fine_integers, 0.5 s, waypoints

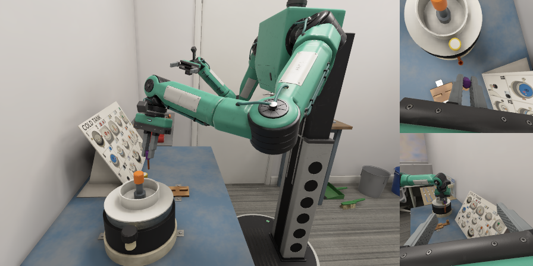R 515 -223 432, 44 89 -8, 88 -42 21, 110. L 595 323 186, 16 25 -95, 90 -44 3, 13. Base. Camera 466 941 471, -5 -95 -32, -100 4 4
51472,-22278,43215,-15460,-12005,-16236,11000,59525,32294,18635,-25254,-15834,-4079,1307,0,0,0

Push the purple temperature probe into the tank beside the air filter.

51457,-22303,43197,-15452,-12006,-16244,11000,59802,35618,18904,-22465,-18192,-3986,0,6,4,1
